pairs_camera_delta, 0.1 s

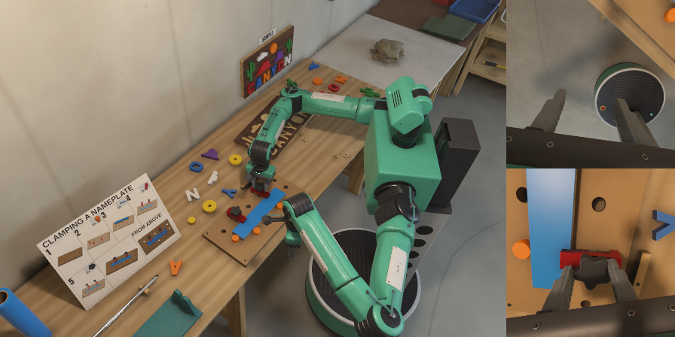R 29 73 1690, 0 68 74, -93 -27 25, 43. L 129 252 1351, -1 67 74, 18 -73 66, 62. Base. Camera 1397, 0 -66 -75

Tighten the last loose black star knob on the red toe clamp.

R: position x=+1 y=+1 z=+1 rotation rx=+0.6 ry=+19.7 rz=+19.9 grip=-9 | L: position x=+0 y=-1 z=+0 rotation rx=-0.1 ry=+0.0 rz=+0.0 | base forward=+0 left=+0 turn_left=+0.0
